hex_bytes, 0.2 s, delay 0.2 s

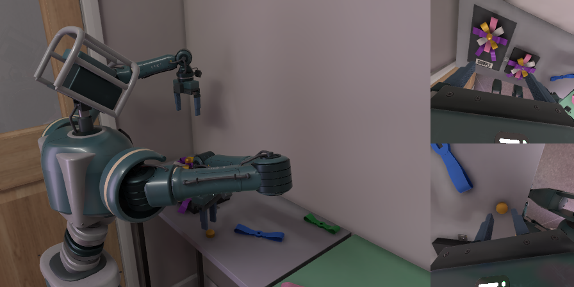R -47 639 984, 0 100 0, -53 0 -85, 39. L -126 373 1389, 0 100 1, 68 0 -73, 110. Base. Camera 689, -1 35 94, 100 4 0

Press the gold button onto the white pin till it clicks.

800800800800800800A49800800800800800800000800800800
